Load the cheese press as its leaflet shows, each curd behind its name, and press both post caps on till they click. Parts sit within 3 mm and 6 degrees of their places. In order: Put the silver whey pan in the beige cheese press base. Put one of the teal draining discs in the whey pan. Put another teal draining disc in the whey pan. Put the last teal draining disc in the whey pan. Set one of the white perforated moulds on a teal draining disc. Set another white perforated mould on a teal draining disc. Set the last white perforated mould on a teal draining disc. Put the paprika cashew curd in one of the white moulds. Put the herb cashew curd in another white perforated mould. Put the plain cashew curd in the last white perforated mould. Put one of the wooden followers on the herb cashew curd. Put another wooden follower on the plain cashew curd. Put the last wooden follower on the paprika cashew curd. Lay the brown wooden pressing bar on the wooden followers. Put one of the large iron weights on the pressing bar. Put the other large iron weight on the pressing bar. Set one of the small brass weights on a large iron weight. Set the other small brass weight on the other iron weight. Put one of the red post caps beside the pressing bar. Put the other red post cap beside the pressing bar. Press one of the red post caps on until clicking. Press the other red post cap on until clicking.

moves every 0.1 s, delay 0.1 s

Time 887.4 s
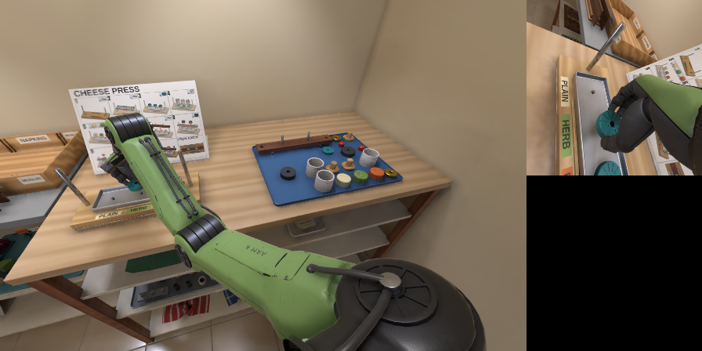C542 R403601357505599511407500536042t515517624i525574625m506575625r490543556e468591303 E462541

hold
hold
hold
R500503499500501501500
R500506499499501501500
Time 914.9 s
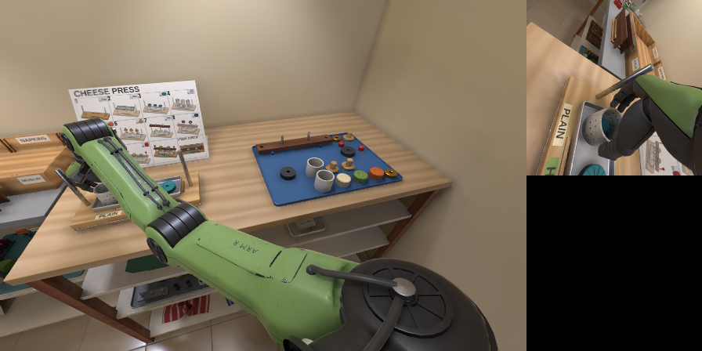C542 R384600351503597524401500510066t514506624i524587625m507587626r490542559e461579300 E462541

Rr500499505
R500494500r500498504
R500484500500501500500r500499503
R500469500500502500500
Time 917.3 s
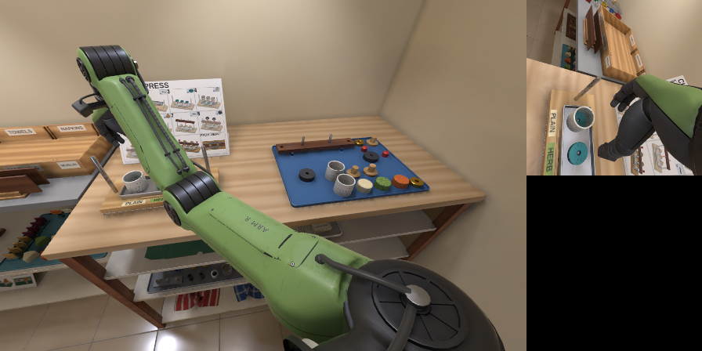C542 R408570363509599514409502541067t514505624i524587625m507588625r490540566e466570312 E462541

B500500565
R499500500 B500500570
B500500575
R499499499 B500500579
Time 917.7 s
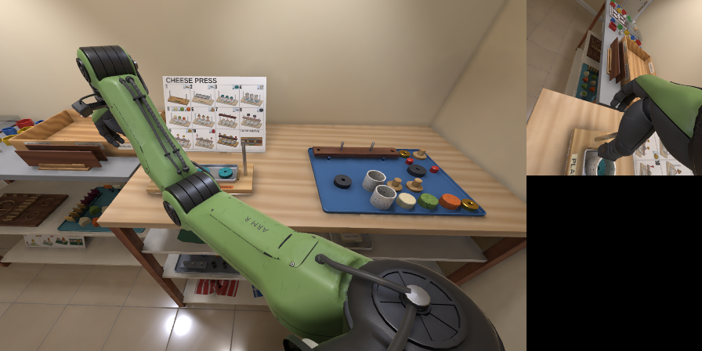C542 R408570363509599514409503541067t514505624i524587625m507588625r490541566e466570312 E462541

B500500582
B500500584
B500500586
B500500586
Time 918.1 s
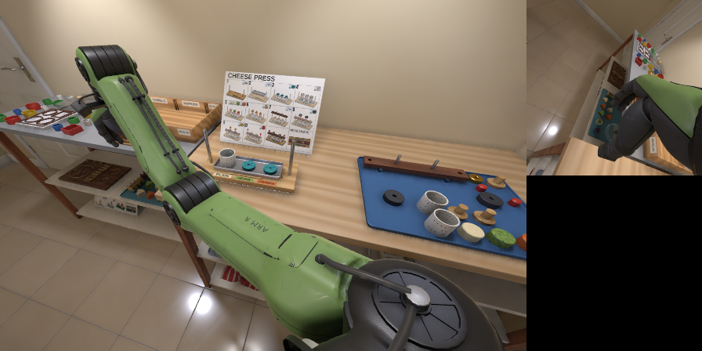C542 R408570362509599514409503541067t514505624i524587625m507588625r490541566e466570312 E462541

B500500585
B500500583
B500500581
B500500577
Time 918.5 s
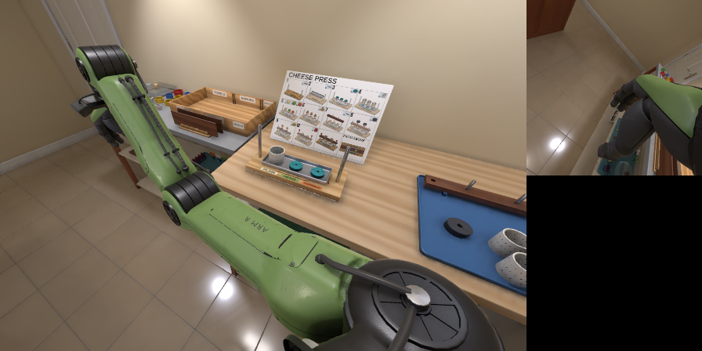C542 R408570362509599514409503541067t514505624i524587625m507588625r490540566e466570312 E462541

B500500572
B500500567
R501500500 B500500561
B500500554
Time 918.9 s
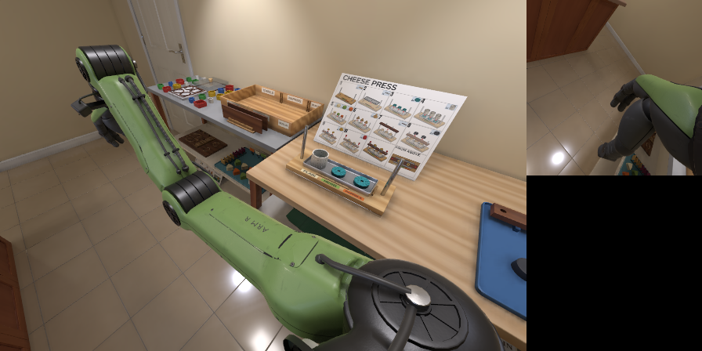C542 R408570363509599514409503541067t514505624i524587625m507588625r490540566e466570312 E462541

B500500547
B500500539
R501500500 B500500530
B500500521
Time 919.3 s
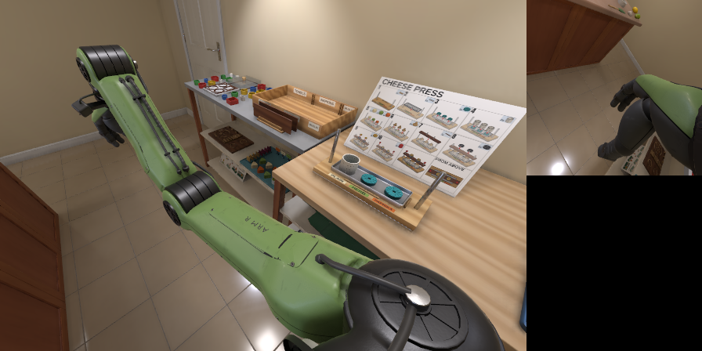C542 R408570363509599514409503541067t514505624i524587625m507588625r490540566e466570313 E462541

B500500512
R501500500 B503500504
B512500500
B527500499
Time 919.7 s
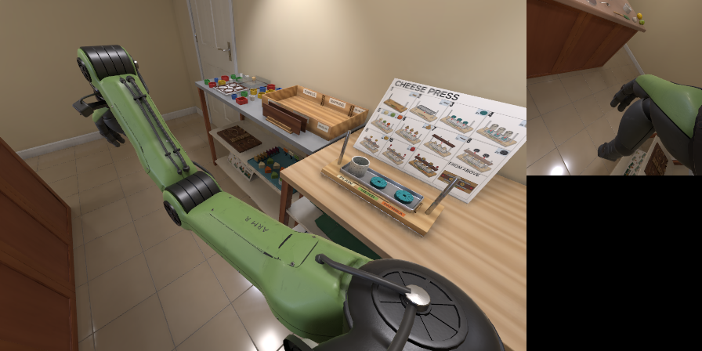C541 R409570363509599514409502541067t514505624i524587625m507588625r490540566e466570313 E462541

B542500500
B553500500
B558500500
B556500500
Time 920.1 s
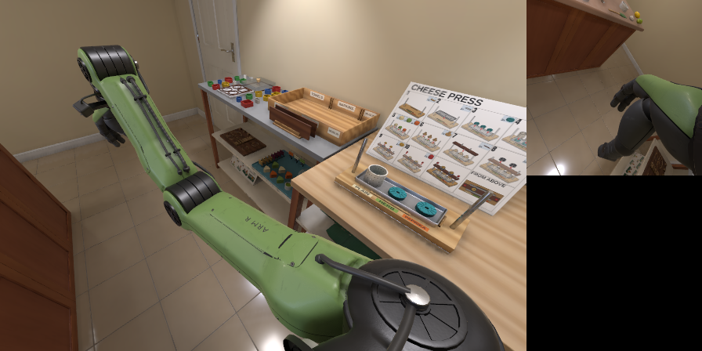C542 R409570363509599514409503541067t514505624i524587625m507588625r490540566e467570312 E462541

B548500500
B536500500
B520500500
R502498498 B506500498
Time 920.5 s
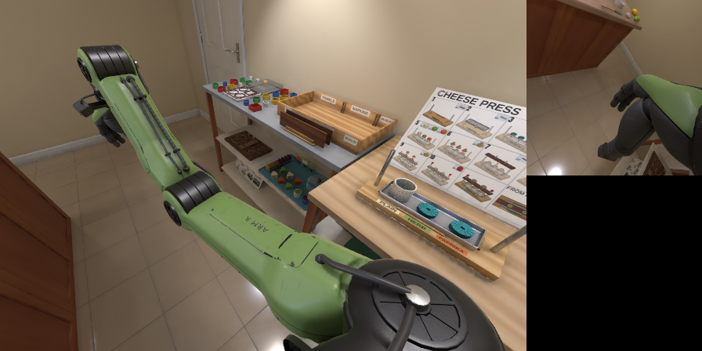C542 R409571363509599514409503541067t514505624i524587625m507588625r490541566e467570312 E462541

B499500494
B499500488
B500500481
B500500475
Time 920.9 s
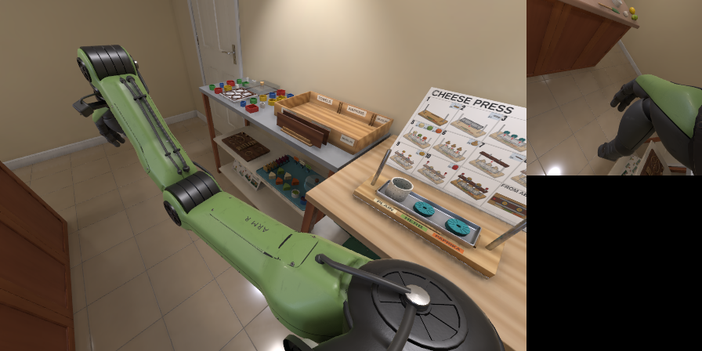C542 R409570363509599514409503541067t514505624i524587625m507588625r490540566e466570313 E462541

R501500501 B500500469
B500500463
R501499500 B500500457
R500501501500500500500 B500500452
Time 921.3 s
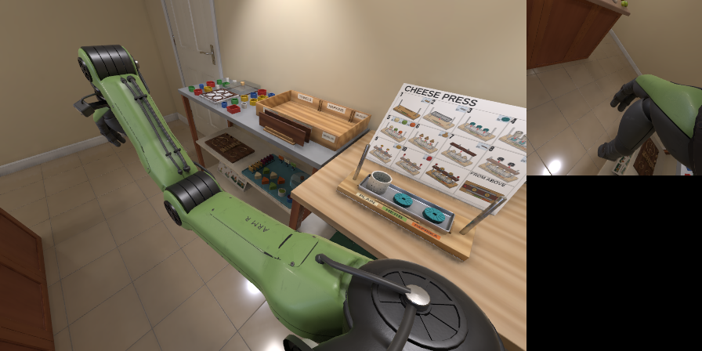C542 R409570363509599514409503541067t514505624i524587625m507588625r490540566e467570313 E462541

B500500447
B500500441
B500500437
R501499500 B500500433
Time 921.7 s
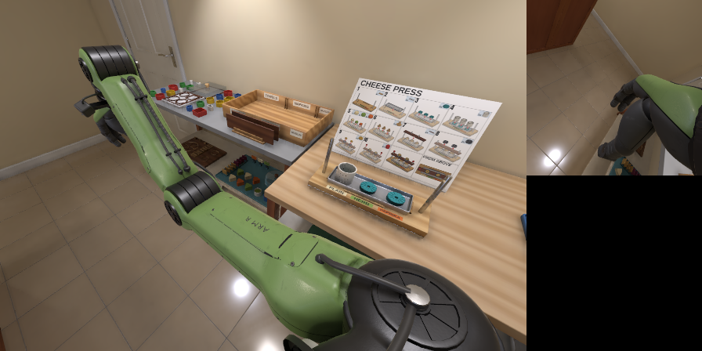C542 R409570363509599514409503541067t514505624i524587625m507588625r490541566e467570313 E462541

B500500429
B500500425
B500500421
B500500418
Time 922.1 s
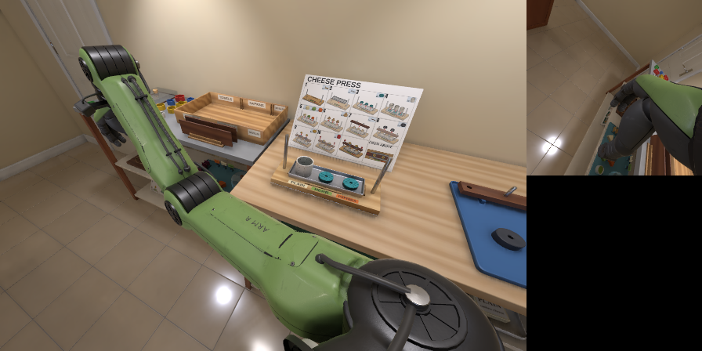C542 R409570363509599514409503541067t514505624i524587625m507588625r490541566e467570313 E462541

B500500416
R501500500 B500500414
B500500413
B500500412
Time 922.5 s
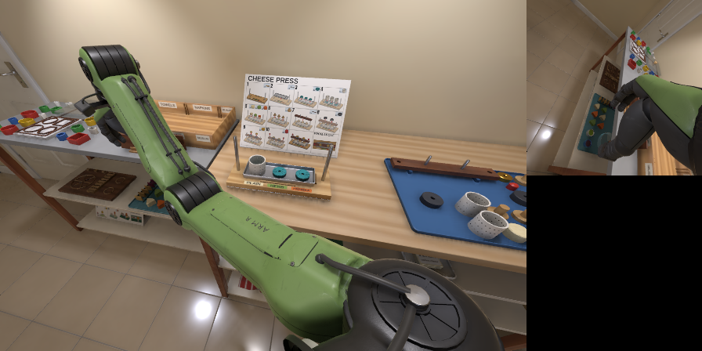C542 R409570363509599514409503541067t514505624i524587625m507588625r490541566e467570313 E462541

B500500411
B500500410
B500500411
B500500412
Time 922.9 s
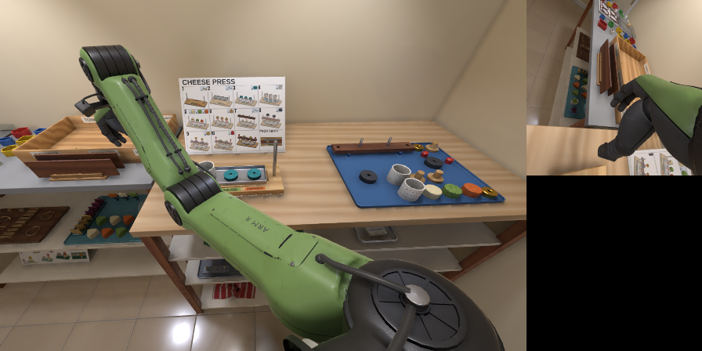C542 R409570363509599514409503541067t514505624i524587625m507588625r490540566e467570313 E462541

B500500414
B500500415
B500500417
B500500419
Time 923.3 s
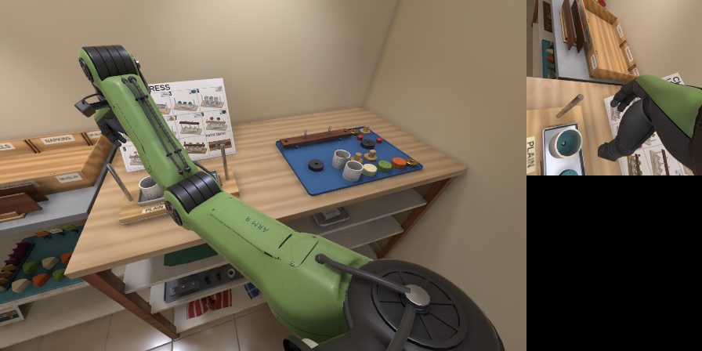C542 R409570363509599514409503541067t514505624i524587625m507588625r490541566e467570313 E462541

B500500423
B500500427
B500500431
R499500500 B500500435
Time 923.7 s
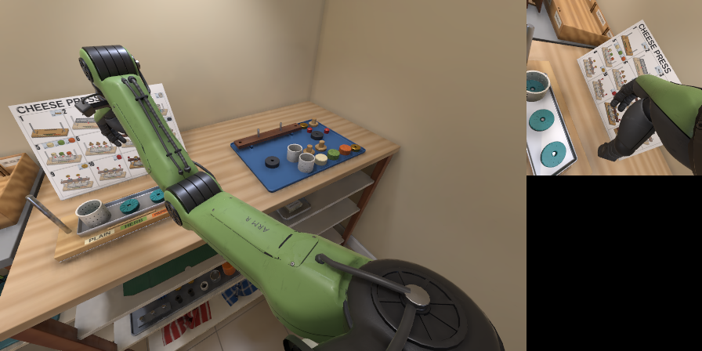C542 R409570363509599514409503541067t514505624i524587625m507588625r490541566e467570313 E462541

B500500439
B500500444
B500500449
B500500455
